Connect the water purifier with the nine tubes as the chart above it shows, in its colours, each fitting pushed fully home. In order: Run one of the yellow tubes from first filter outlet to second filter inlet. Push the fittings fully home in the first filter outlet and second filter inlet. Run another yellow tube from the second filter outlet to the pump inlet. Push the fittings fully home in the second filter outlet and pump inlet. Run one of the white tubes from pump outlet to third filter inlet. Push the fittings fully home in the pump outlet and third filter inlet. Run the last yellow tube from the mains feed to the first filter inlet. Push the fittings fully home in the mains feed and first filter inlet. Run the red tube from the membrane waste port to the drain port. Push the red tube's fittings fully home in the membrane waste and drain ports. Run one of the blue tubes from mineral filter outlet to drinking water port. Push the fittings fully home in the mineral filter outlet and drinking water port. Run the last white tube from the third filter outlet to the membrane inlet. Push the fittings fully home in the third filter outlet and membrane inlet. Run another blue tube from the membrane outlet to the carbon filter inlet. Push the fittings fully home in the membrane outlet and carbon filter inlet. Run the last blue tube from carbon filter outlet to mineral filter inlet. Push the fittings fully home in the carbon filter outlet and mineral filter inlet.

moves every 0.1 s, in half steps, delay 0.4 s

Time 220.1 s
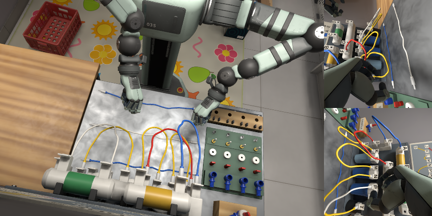C566 R486680321462584462551485415011t514523590i514556591m505537563r492533555e457587386 L558709321517587454583512554011t515477590i515445592m505463563r492466555e634635373

R464548514500520502500 L495526509501480496500e328468416
R466546514500520502500 L493524509503480495500e332492436
R466544514500520502500 L495524507503476493500e351518453
R464550516500522502500 L497528509501472492500e363536468
R456564517501528504500 L501536506498464490500e370544483
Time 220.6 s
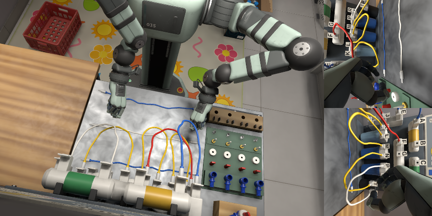C566 R472695324452584473529486405011t514523590i514556591m505537563r492533555e470595375 L559718321532587462566509575011t515477590i515445592m505463563r492466555e606625349

R450578516501532504500 L501540504496460490500e392546495
R450584516501534504500 L500540500496460490500e423538502
R460586517500530502500 L499536496494460491500e442532505
R472590517500526502500 L500530488491464493500e453528508
R484582515498520502500 L500522486488470498500e463524508
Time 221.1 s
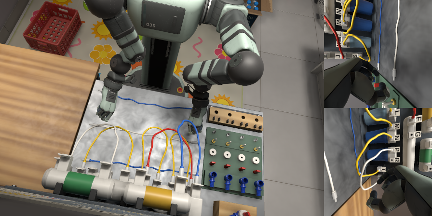C566 R463706326447583482512487402011t514523590i514556591m505537563r492533555e477607365 L558725320541586470552505585011t515477590i515445592m505463563r492466555e564629338

R494564511 L498514488488476500500e477520506
R500540510 L497508496492484499500e490510502
R501518508500502500500 Le500504500
hold
hold
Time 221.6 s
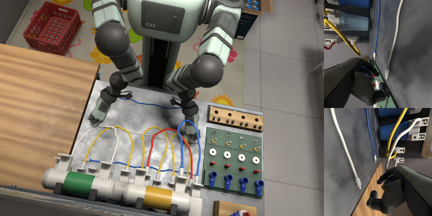C566 R452729330442581498486488402011t514523590i514556591m505537563r492533555e480631355 L558734317554582482521508598011t515477590i515445592m505463563r492466555e544638340

L501500506
hold
R501506504502500500500e475504494 L502506502502500500500
R501514496508498499500e456504491 L503514491508500499500e521494493
R500522490512496498500e442506489 L501522484512500498500
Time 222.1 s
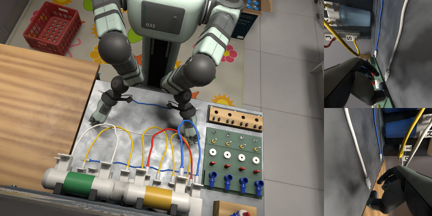C566 R451736330442581499483487402011t514523590i514556591m505537563r492533555e481637354 L558735315556581483512512599011t515477590i515445592m505463563r492466555e541639341

R500528488512494498500e446512491 L499528484512500498500
R499528494510496498500 L500528490510500498500
R502522502 L502524498
R503514506 L503514504
L501508508
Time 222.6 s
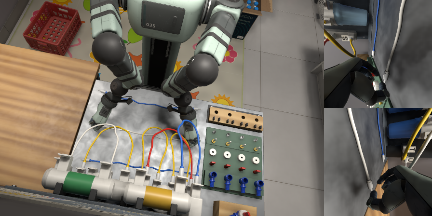C566 R451738329442582503485492401011t514523590i514556591m505537563r492533555e475637353 L558738313556582487512507599011t515477590i515445592m505463563r492466555e543638341

hold
hold
hold
Lt500500501
hold
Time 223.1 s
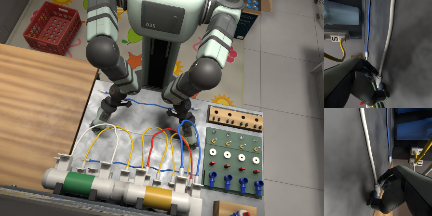C566 R451743327443582505487497401011t514523590i514556591m505537563r492533555e472640352 L558742311557582491512503599011t515477590i515445592m505463563r492466555e545640340

R503502508 L501502506
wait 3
R501502504t500503500i500497500 L501506508t500497500i500503500
R499504504t500505500i500495500 L501508508t500495500i500505500
R499504504i501495500
R501504504i501495500 L501506506500500500500i501505500
Ri501495500 Li501505500
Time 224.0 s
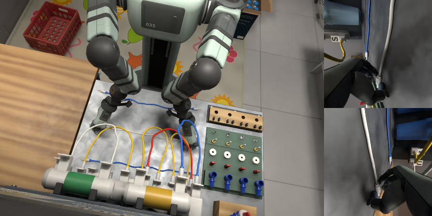C566 R451743327443582505487497401011t514523590i514556591m505537563r492533555e473640352 L558742311557582491512503599010t514477590i515445592m505463563r492466555e545640340

Rt501497500i499500500 Lt501503500i500501500
Rt501503498i501495498m500500499r500501499 Lt501497498i501505498m500500499r500500499
Rt502510495i502490494m500500497r500500498 Lt502491495i502510494m500500497r500500497
Rt502514493i503487492r500500497 Lt502486493i503513492
R501502508m500500497 L500504510498500500500m500500497
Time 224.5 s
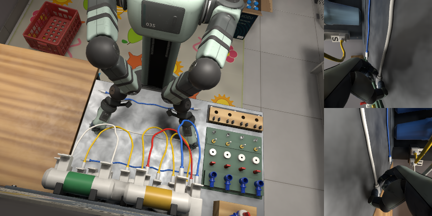C566 R451743327443582505487496401004t514527590i515550592m506537563r492533555e472640352 L558742311557582490512504599004t514472590i515449592m505463563r492466555e544641340

R501490508488502502500t502515492i503486492m500500497r500500498 L502492510488500502500t502485493i503514493m500500497r500500498
R500476510478502504500r500500498 L502478512480500503500r500500498
R500468510480500503500t502511495i502490495m500500497r500500498 L502468510480500503500t502487493i503513493m500500497r500500498
R500468510486500502500t501506497i501494497r500500498 L502468510486498502500t502492496i502508496r500500498
R499474508m500500497r500500498 L503474508t501494497i501506497m500500497r500500498
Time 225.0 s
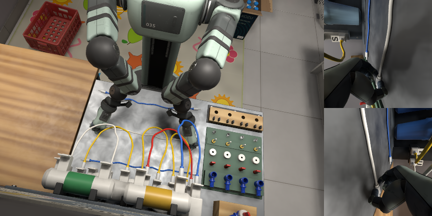C566 R451743327443582505487497401003t514528590i515549591m506537560r492534553e472640352 L558743311557582490512504599003t514472589i515451591m506463560r492466553e544641340

R501482506t501507497i501492497r500501498 L501482506498500498500r500500498
Rm500500498r500501498 Lm500500498r500499498
R501498506 Lm500499498
hold
Rt501508497m500501499r500501499
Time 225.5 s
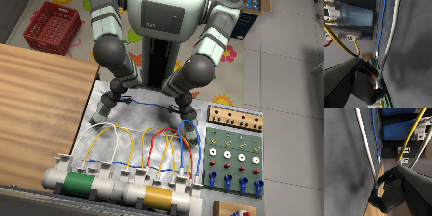C566 R451736327441581494487483402003t515528590i515549591m506537555r492534550e477639353 L559736311555581479512517598002t515472590i516451592m506463555r492466550e540640341

R501500508 L501500508r500499499
R501490508502494500500 L501490508502506500500
R501478508504486499500 L499478508506512499500
R502460510508478497500 L494460511510522498500
R500446512511472494500 L486448514514530498500
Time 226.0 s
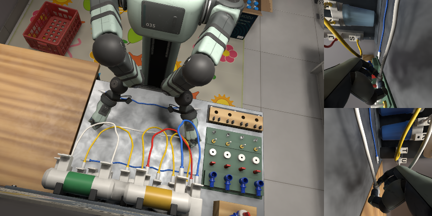C566 R451734327441581494486483402003t515528590i515548592m506538553r492535547e477638353 L559734311555581479512517598003t515472590i515451592m506462553r492465548e540639342

R498438514511468494500t501509496i502491495r500501500 L476444516514534500500
R496438515511466494500 L464444516514534500500
R494438513507466493500t501508497i502492496 L456446517512534500500
R491436509505466491500t501509496i501491495 L446446519511536502500
R491436509501464492500t501511495i501490494 L441448522507536503500
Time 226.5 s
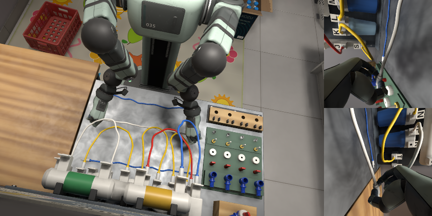C566 R451724328445583489504490401003t515528590i515548592m506538553r492536547e472626355 L556725312552582476530509595003t515472590i515451592m506462553r492464547e544627343

R493434509499464494500t502512494i502488493 L437446522503538504500
R496432511497464494500t502514493i503487492 L433448523503538504500e571468513
R498432511497462492500t502515492i503486491 L431450521503538504500t501493497i502508496e573478511
R499432506497460492500t502517491i503484490 L430452519503536504500e564486508
R497432505497460492500 L426452520503538504500
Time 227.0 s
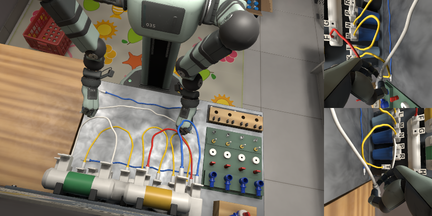C566 R449709329454586479531493405003t514528591i515548592m506538553r492537547e441602373 L545712314543585468557502582003t514472590i515451592m506462553r492464547e556606350

R496432503497462494500 L422454517503538504500
R498434502497464494500 L419456513503538504500
R498436498497464494500e475524534 L414458510503538506500
R499438492499464494500e472538515 L410460505503538506500
R497444482499464494500 L404468497503538504500
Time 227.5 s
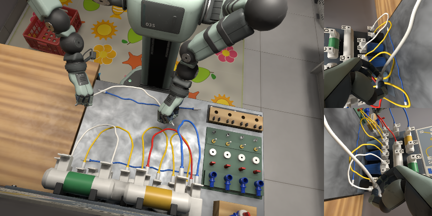C566 R448690330472588462563487424002t514528590i516548592m506538553r492537547e410603408 L524696318526587457584503555003t514472590i517452592m506462553r492464547e569596357

R496450476499464494500e504496465 L401476490503536504500
R499458466497464494500e521476442 L399488480505536503500
R503474459497464494500e521482420 L402498471503538504500
R510486450497464492500 L405512465503538506500t501492497i500508496
R513496443499466492500 L406520460503534506500t501490496i500510495
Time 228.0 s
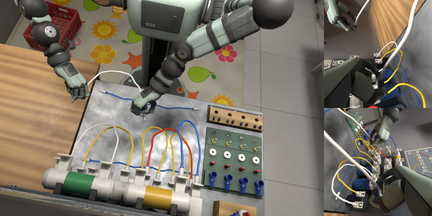C566 R448674326492588454584481449002t513529590i516548592m506538553r492537547e401611423 L499686318507588453597505523003t514472590i517452592m506462553r492464547e573595357

R506510436499474494500 L419530450503528504500t501489495i501511494
R498520436497482496500 L436536445500520502500t502487493i503512492
R495526446498490498500 L462534452500510502500t502486492i503514491
R496524464 L482526466t502484491i503515490
R498512486 L497514484
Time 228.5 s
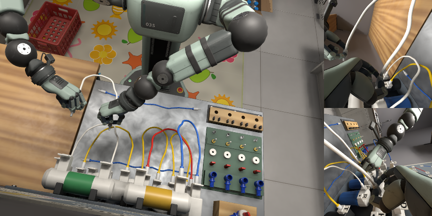C566 R450669312512587453594475478002t513529590i516548592m506538553r492537547e405608410 L472687308489589456599507491003t514472590i515452592m506462553r492464547e562606349

R500502500t505516492i503484489 L504504499498500502500t502486493i502513491r499499500
Rt505512495i502488492 Lt502492496i501509494
Rt504507497i501492495 Lt502494498i500507496
R501500504500500500500 L502502502
Lt502493497
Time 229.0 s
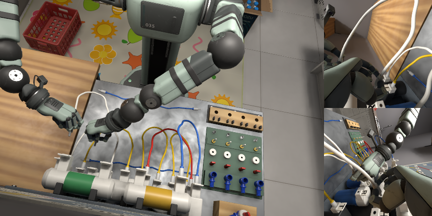C566 R448674300516587453595474484002t513529590i516548592m506538553r492537547e408612396 L464694298486589457598508484002t513471590i516452592m506462553r492464547e553617344

hold
hold
hold
hold
hold
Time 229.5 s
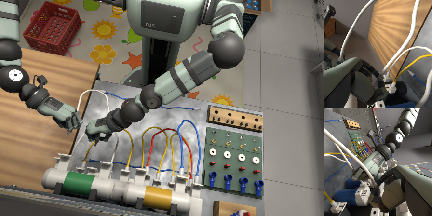C566 R448674300516587453595474485003t515528591i515548592m506538553r492537547e408613395 L464694298485589457598509484003t514472590i515452592m506462553r491463547e553618344

hold
R499506496502500500500 L503506493
R498512486502498500500 L505512483502498500500
R496520474504496499500 L505520471502496500500
R493526467506496499500 L506526463502494500500
R493526469506496499500t501509496 L506526463502494500500
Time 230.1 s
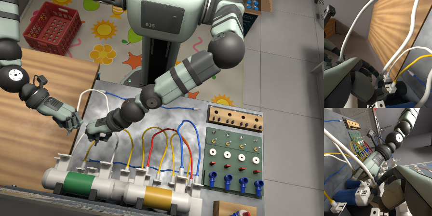C566 R448674300516587453595474484003t515528591i515548592m506538553r492537547e408613395 L464694298485589457598509484003t514472590i515452592m506462553r491463547e553617344

R496520472502496500500t501511495i502490493 L507520466502496500500
R499510480t501512494i502489492 L506512475
R500504486t502514493i503487491 L503504481
R501500492t502512494i502488492 L502502489
R501498494t502507497i499492495 L503500493
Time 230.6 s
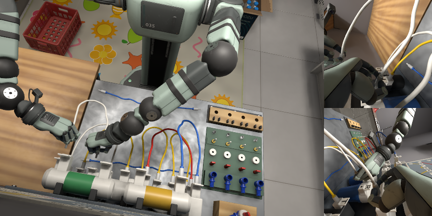C566 R446680293518588457595473486003t515528591i515548592m506538553r492537547e410618386 L465699289487590458599508488003t514472590i515452592m506462553r491463547e550624342

L504502499
hold
Rt501508497
Lt500493497
hold
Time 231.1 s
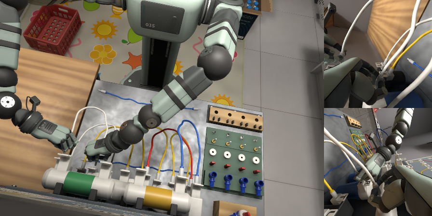C566 R445681287519588457596473487003t515528590i515548592m506538553r492537547e412621381 L465701283488590458599508488003t514472590i515452592m506462553r491463547e548628341

hold
R505498503 L505500503
L506498501
L507500503
hold
hold
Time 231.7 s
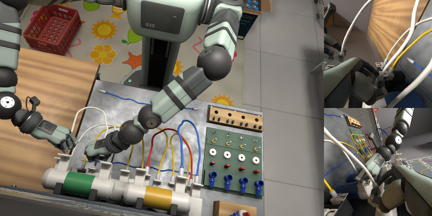C566 R445681287519588457596473487003t515528591i515548592m506538553r492537547e412621381 L465701283488590458599508488003t513472590i515452592m506462553r491463547e548628341

hold
R503500506
R505502503 L503502504
R504502501 L501504504
R504500501 L499504504
R504500501 L500502502
R504500499 L502500500
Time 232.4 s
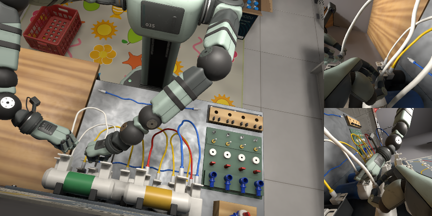C566 R445681287519588457596473487003t515528591i515548592m506538553r492537547e413621381 L465701283488590458599508488003t513472590i515452592m506462553r491463547e548628341

R504500497 L504500497
R504498499 L504500497
R502498502
Lt501492496i502508495
Lt501490495i502510494
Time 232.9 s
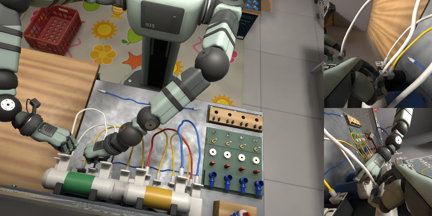C566 R445682286519588457596473487003t515528591i515548592m506538553r492537547e413622380 L464702282488590458599508488003t513472590i515452592m506462553r491463547e547630341

Lt501489495i502511494
Lt500490496i501509495
Lt501488494i502511493
R503498504498500500500 L506500501t501486493i502512492
R502496502494502501500 L506500499t502485492i503514491
